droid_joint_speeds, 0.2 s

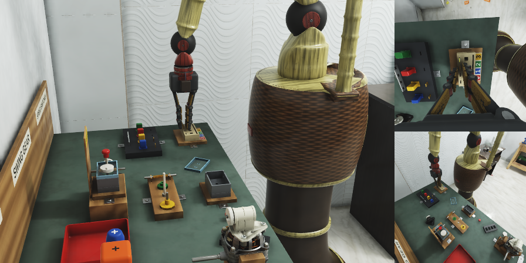R joints 6 12 42 112 0 13 -100, 426 -42 57, 0 0 -100, -100 -7 0, 13. Torso joints 262. Camera 558 1353 605, -12 -92 -38, -99 13 0

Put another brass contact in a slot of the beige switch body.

[-0.08, -0.06, -0.10, -0.02, 0.00, 0.18, 0.09, 0.90, 0.000]
